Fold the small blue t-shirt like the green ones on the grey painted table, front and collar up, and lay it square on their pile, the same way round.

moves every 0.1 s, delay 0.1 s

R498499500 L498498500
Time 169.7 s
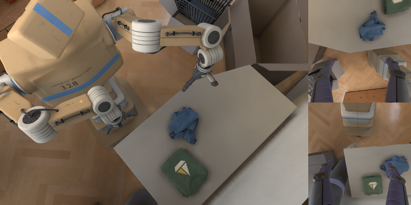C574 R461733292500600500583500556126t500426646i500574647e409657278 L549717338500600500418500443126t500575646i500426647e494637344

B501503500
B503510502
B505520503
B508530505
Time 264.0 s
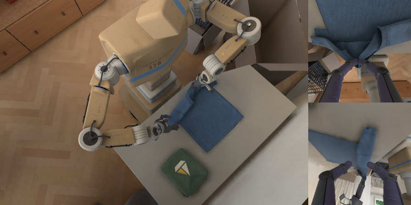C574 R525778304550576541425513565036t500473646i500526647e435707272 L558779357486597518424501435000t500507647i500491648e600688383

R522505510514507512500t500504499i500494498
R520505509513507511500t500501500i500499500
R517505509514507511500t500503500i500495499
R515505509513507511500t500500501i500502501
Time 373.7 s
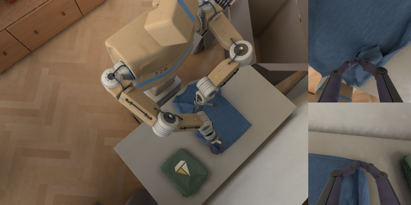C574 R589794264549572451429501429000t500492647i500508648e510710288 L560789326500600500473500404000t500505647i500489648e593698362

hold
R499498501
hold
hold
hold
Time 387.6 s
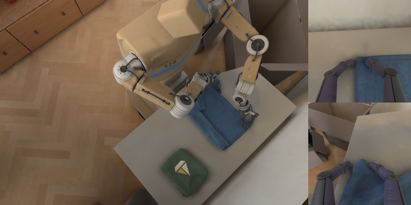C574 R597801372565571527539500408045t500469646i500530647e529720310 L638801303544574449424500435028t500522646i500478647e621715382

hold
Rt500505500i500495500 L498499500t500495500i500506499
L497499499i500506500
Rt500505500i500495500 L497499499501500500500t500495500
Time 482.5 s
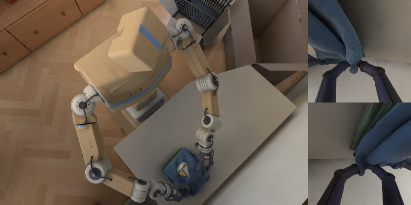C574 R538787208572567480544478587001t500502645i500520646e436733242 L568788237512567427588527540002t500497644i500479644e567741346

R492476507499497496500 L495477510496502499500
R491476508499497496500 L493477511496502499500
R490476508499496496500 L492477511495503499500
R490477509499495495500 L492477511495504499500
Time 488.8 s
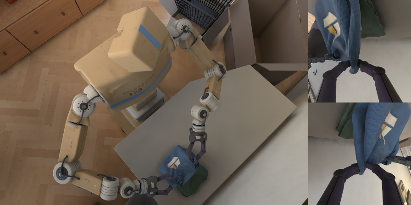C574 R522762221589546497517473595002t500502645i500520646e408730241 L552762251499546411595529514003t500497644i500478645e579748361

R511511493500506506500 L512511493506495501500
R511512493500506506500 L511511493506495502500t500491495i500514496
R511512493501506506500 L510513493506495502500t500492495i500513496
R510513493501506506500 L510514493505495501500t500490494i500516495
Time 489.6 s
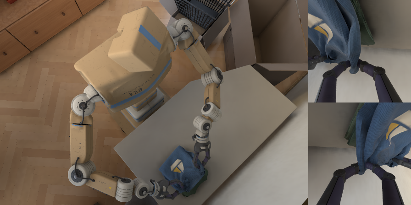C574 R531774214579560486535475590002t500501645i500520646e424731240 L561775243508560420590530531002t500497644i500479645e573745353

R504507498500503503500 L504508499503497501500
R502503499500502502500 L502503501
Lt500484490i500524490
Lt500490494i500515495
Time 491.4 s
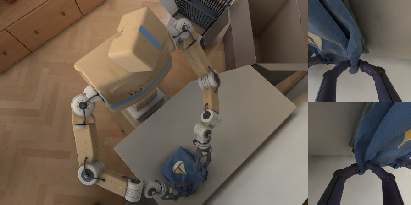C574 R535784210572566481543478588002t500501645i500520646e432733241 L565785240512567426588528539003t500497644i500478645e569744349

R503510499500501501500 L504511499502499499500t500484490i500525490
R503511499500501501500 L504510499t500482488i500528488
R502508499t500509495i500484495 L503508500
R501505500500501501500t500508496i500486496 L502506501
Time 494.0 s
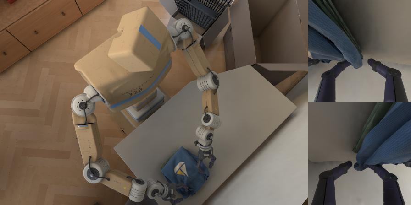C574 R535790207570568478548478585038t500473646i500528647e435735242 L568791240513568428587526541041t500529646i500472647e568743348

R500497499499501500500i500501500 L502498502t500499500
R499497499499502500500i500499500 L502497502
L502497503i500501500
R499498500i500498499
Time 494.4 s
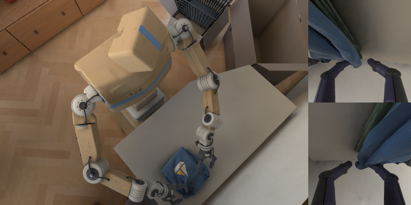C574 R535789206569568476550479584040t500473646i500529647e435735242 L569790240513568428587526541042t500528646i500470647e569743348

R500498501i500498499 L500499502i500502500
Ri500497499 Li500502500
Ri500498500 Li500502500
Li500502500
Li500502499
Li500502499
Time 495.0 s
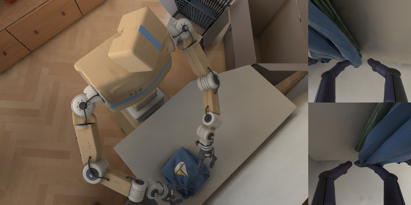C574 R535789206569568476550479584037t500473646i500526646e435735242 L569790240513568428587526541039t500528646i500473647e569743348

R500498502
Li500502500
hold
Li500501500
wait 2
R498496497500503500500 L504496503499500500500
R497493493501506499500 L508492505
R495487492501508499500 L511486507499500500500
R492482493500510500500e497491497 L511480509i500499500
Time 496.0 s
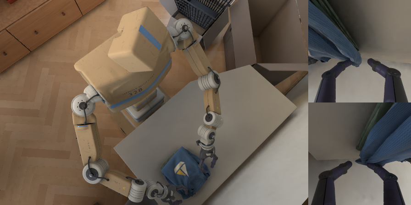C574 R534788204568568473554478581036t500473646i500526646e434734242 L572789241513568428587526541038t500528646i500474646e571743349

R491477495500510500500 L509477510499500500500
R492475498500508501500i500501500 L506475510500501500500
R495480503499501504500 L502480509503504498500i500499500
R496482505498495507500t500499500i500502500 L499483509506507496500t500501500i500498500
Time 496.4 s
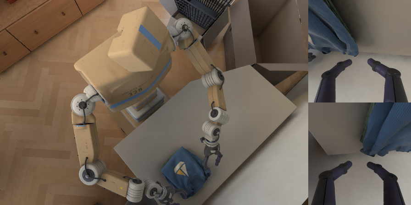C574 R531779202564569465563478574037t500473646i500526646e432729240 L575780244513568427588526540038t500528646i500473646e575740351

R495485509498490509500 L494484511507509495500
R492485512498489509500t500498500i500502500 L491484514508510494500t500502500
R491484515498489509500 L489484516508510494500
R490484516498490509500t500498500i500502500 L488484518508510495500i500499500
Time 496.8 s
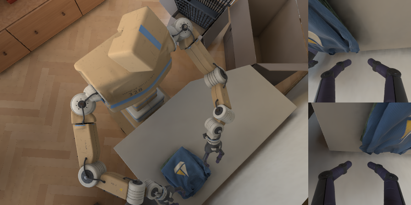C574 R528774205560575472555488583040t500472646i500528647e434723238 L573774249510573433594515530041t500529646i500471646e576734349

R490485517498490509500i500501500 L488485519508509495500t500501500
R490485517498490509500t500498500i500502500 L487485519508509495500t500501500i500498500e501480492
R489485517498490509500 L487485518508510495500t500501500e502476492
R489485517499490509500t500497500i500503500e508479500 L487485519508510495500t500502500i500497500e503472493
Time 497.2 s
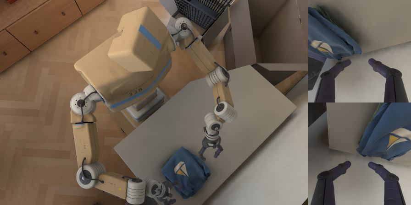C574 R524768212553581478543496590044t500470646i500530647e435717238 L568768256507579440598505518044t500530646i500470646e577727347

R489486517501492510500i500502500e511474501 L486485519509508497500t500502500e505462495
R488485518502494512500t500497500i500503500e514471503 L487486520510506500500t500503500i500497500e505454496
R487485518503496512500e516472504 L488487520511504501500t500503500e502454497
R486484518504496512500t500497500i500504500e515471506 L488487521511504501500t500504500i500497500e499457498
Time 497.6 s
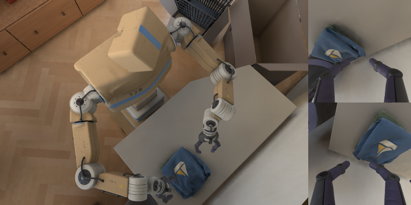C574 R519763219543589484533501594049t500467646i500532647e439705238 L563763264505586449600499507049t500533646i500467646e579711346

R486486518504496512500i500503500e514469507 L487487520511504501500e495462498
R485486518503496512500t500497500i500504500e513466509 L486487520510504501500t500503500i500496500e493465498
R485487518503496512500e512466510 L486488520510504501500e491470499
R484487517503496511500t500497500e511470511 L487490520510504501500t500502500i500497500e491474498
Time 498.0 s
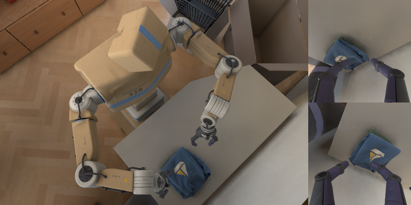C574 R514758225530595490529500596055t500464646i500536646e442696240 L558759271502592460600499503055t500536646i500465646e578699346

R487489514503496509500e510476510 L489491516508504501500e491480498
R490493511502497507500i500501500e509484508 L492494512506503501500e493487499
R495496507 L496496508
hold
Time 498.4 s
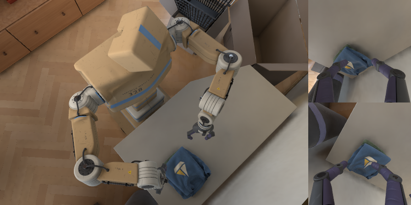C574 R508754231518598496524500597059t500461646i500537646e444685244 L554756278500596472600500497059t500538646i500462646e575690346

hold
hold
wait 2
L499499501
hold
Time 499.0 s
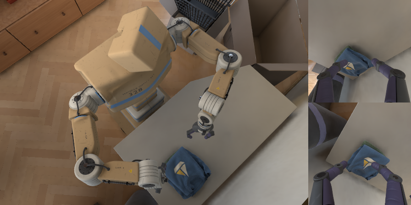C574 R508754232517598496523500597060t500461646i500538646e444685244 L554756278499596472600500497059t500538646i500462646e575690346

R499498501
hold
L500499502
R500499501t500501500i500499500 Lt500499500i500501500
R502501499498498500500t500504500i500494500 L502501499499501498500t500496500i500506500
R504503496496496499500t500505500i500495500e503498502 L505503496498502496500t500495500i500505500e498498499
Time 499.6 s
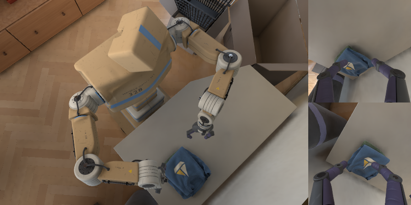C574 R508754231517598496523500597059t500462646i500537646e445685244 L554756278500596472600500497059t500538646i500463646e575690345

R506505491493493498500t500501500i500499500e502496502 L508505493496503495500t500495499i500507499e499496500
R508507489491492497500t500507499i500490498e501496502 L509506491495504493500t500489498i500516497e499495501
R509508488490491497500t500504500i500495500e500498501 L510507490494504492500t500498500i500503500e499496501
R508509488490490496500t500504500i500496500e500499501 L511508490494504492500t500492499i500510498e499497500
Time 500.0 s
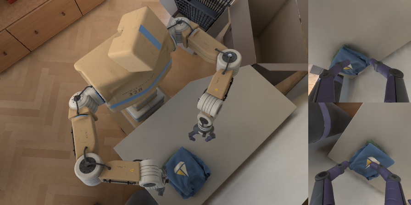C574 R511757227521597488514510599045t500468645i500530646e445683244 L557759274506594466599491493037t500528645i500475645e574688346

R508508488490490496500t500504501i500497501 L510508490494505492500t500498501i500499501
R508508488490490496500i500496501 L510508491494505492500t500497500i500505500
R508509489489490497500t500504500i500496500 L509509491494504492500t500498501i500501502
R508509490489491497500t500505500i500495500 L509508491494504492500t500498500i500503500
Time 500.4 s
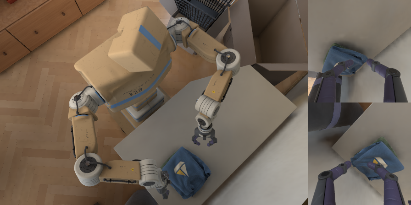C574 R515761221528594478500523597037t500472646i500526647e443684244 L562762269514590458597479487031t500525645i500477645e575689346

R507509490490491496500t500505500i500495500 L509509491494504492500t500490498i500513496
R506509490490490496500t500510500i500495500 L508508492494504492500t500496501i500504501
R506509491490490496500t500505500i500495500 L508508492494504491500t500498501i500502502
R507510492490490497500t500505500i500495500 L508509492494505491500t500498501i500500502
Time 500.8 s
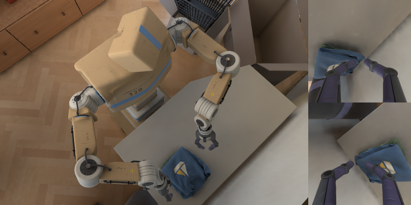C574 R518766216535588468488538592023t500481646i500520647e441688242 L565766265521584450593467484018t500519645i500484645e575692345

R507510492490491497500t500505500i500495500 L507510491494505492500t500496500i500504500
R507512491490491496500t500505500i500495500 L508511490494504492500t500495500i500505500
R508515490489490496500t500504500i500495500 L509513489494504492500t500496500
R509516489490490496500t500505498i500492497 L509515488494505492500t500498499i500504499
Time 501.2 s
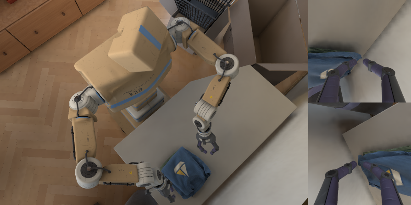C574 R521771211543581462478551583012t500486646i500515647e440693240 L569771260527576442587455481011t500515646i500487647e576697344

R510517490490490497500t500511495i500484493 L509516487494505492500t500491497i500513495
R510517491490491497500t500502499i500497499 L508515487493504492500t500498500i500503499
R509517492490491496500t500505498i500492497 L507515489493504492500t500493498i500510496
R508516493490490496500t500500502i500501503 L507515491494505492500t500499502i500500503
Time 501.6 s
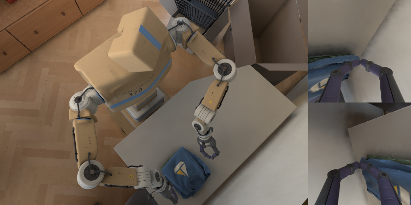C574 R526779206552574457469563571000t500492644i500507644e440700239 L572778253531568433580444481000t500510645i500494644e575704343

R506514494490490496500e494524497 L505513492494505492500t500498501i500500502
R505513497490491496500t500501502i500500502e493525497 L504512494494504493500t500498501i500501502
R503516498493493497500t500504501i500497501e498524499 L502515495495503495500i500502499
R503519500496496499500t500505498i500492497 L502517496498502497500t500492497i500511495
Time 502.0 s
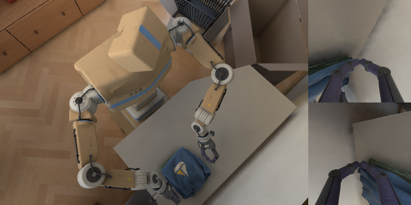C574 R528786203561565455463574557000t500492646i500507647e437709238 L575784249534559426573434481000t500508646i500494647e574710342

R503516501t500513493i500480490 L501514497t500485492i500522488
R502513502t500509496i500487494 L501511498t500490495i500514493
R501506501t500504499i500494498 L499506500499500500500t500498499i500504499
Rt500503499i500495498 Lt500499499i500503499
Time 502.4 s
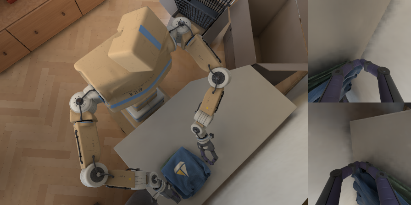C574 R529792203562564455462575555000t500494646i500506646e439714238 L575790247534557425571433480000t500507646i500496646e573714341

Rt500503498i500495498
Rt500503498
Rt500503498
Ri500495498
R500498502 L500498501
R501498503 L499498499i500503498
R503498504t500503499i500496498 L497498497
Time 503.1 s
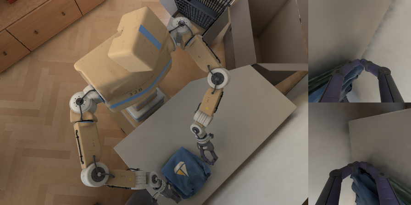C574 R530792203562564455463575555000t500493646i500506647e439714238 L575790247534557425571432481000t500508646i500495646e572714341

R504498505500500499500 L495498496
R504498506 L495498496
R505497507t500503498 L495498496t500498499
R505497507499500500500t500506497i500491496 L495497496
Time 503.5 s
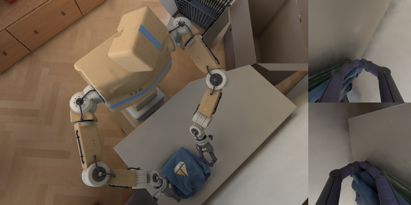C574 R531792205563563455463575555000t500493646i500506647e441714239 L573790245534557425571432481000t500508646i500495646e570715339

R505496507t500515492i500479488 L495496495500499500500t500490495i500514493
R504495506t500522487i500469479 L494496495t500482490i500525485
R504493505 L495495496t500479488i500530481
R503493505t500521488 L496495498i500529481
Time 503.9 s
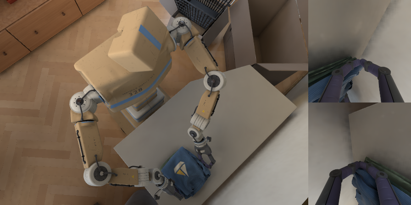C574 R533791207563563455463576554000t500495645i500505646e442714239 L571790243534557425571432481000t500507645i500496645e567716337

R502494504t500518490i500473483 L497495499
R501495503t500513494i500480490 Lt500479489i500529481
R501496502t500510496i500485493
hold
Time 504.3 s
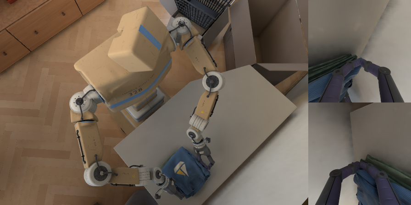C574 R534790208563563455463576554000t500494645i500505646e442713239 L570788242534557425571432481000t500507645i500496645e567715337

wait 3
Ri500484492
R499498501t500511495i500483492
R496497499i500482491 L503497505
R492495496t500512494 L507496510i500529481
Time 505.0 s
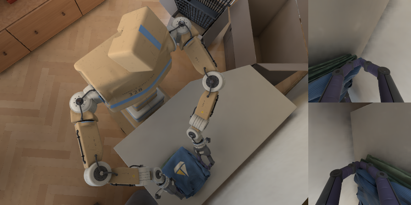C574 R534789207563563455463576554000t500494646i500506646e442713239 L570788242534557425571432481000t500506645i500496645e567715337

R488489496t500508496i500487493 L508490516t500485492i500523487
R486483498t500501499i500496498 L506484520499501500500t500496497i500507496
R487477503t500491500i500508500 L502479520t500507501i500491501
R488474507t500495500i500505500 L499477518t500505501i500492501
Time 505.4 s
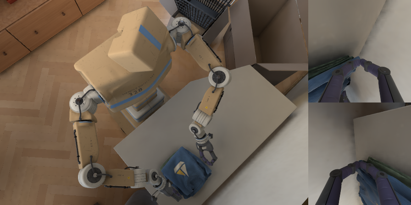C574 R529784206563563455463576554000t500492646i500507646e435709237 L573783249534556424571432481000t500509645i500495645e575709342

R489473510t500490500i500511500e489482498 L496476515t500510501i500488501
R489474511t500495500i500506500e491482499 L494475514t500505501i500493501
R491479511504504502500t500493500i500508500 L494480512503498503500t500507500i500492500
R494485509509508503500 L495486510505496507500i500495500
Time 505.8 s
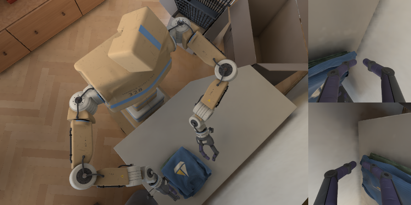C574 R524774210562564454464574556017t500483646i500516646e431701237 L571774255533558426572434481017t500517646i500484647e578703345

R496487508511511504500t500495500i500506500 L496488508506494509500t500505500i500494500
R495488507512512504500t500495500i500505500 L495490508507494510500t500504500
R495489508512512504500t500495500i500505500 L494489508508495510500t500504500i500495500e495489496
R494489509512512504500t500495500i500505500 L493489509507495510500t500504500i500496500e495487498
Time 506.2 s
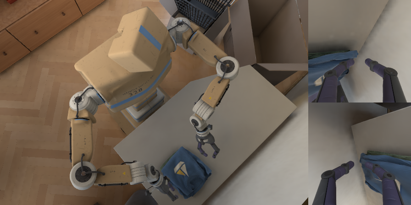C574 R522770213552574457472562573029t500476646i500522646e435696238 L569770258530569434582446481029t500523646i500478647e577699345

R493488510513513505500 L492489511507494510500t500504500i500496500e495489498
R493488511513513505500t500496500i500505500 L492490512507494510500t500504500i500496500
R493488511512512505500 L492489512507495511500t500504500i500496500
R493488511512512504500t500496500i500504500 L492488512507495510500t500504500i500496500
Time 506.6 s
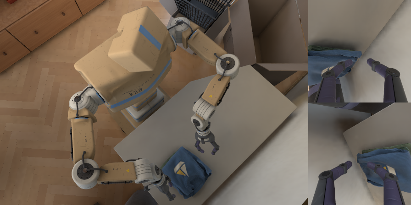C574 R519766217540584464483546587039t500472646i500528646e439691241 L565767262524579444590461483038t500528646i500473647e576695345

R492488512512512504500i500503500 L492488513508494510500t500503500i500496500
R491487513513512504500t500496500i500504500 L490488514508494510500t500504500i500496500
R491488513512511504500 L490489514507495510500i500496500
R491488513512512505500t500496500i500504500 L490488514507495510500t500504500i500496500
